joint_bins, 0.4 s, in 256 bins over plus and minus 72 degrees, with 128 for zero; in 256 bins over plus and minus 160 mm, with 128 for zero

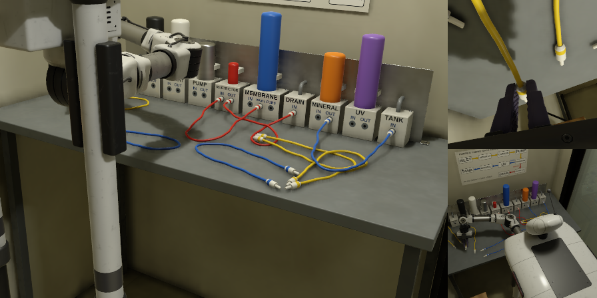R joints 1 87 -82 82 115 -94 -80, 593 404 68, -47 14 -87, -30 -95 0, 12. Torso joints 590. Base. Camera -470 -717 479, 81 46 -36, 51 -86 4

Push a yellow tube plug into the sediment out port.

149 131 128 144 124 149 171 0 131 128 128 128
